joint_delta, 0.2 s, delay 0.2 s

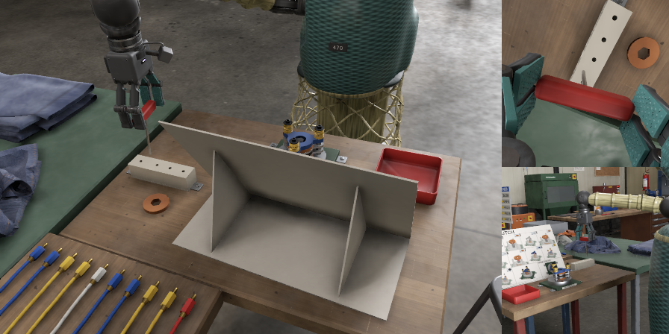R joints 114 38 76 74 108 96 -62, 877 -263 176, 0 0 -100, 99 12 0, 83. Torso joints 427. Camera 1534 289 658, -71 -34 -62, -38 92 -7

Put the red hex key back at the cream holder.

R495513484488491489547490
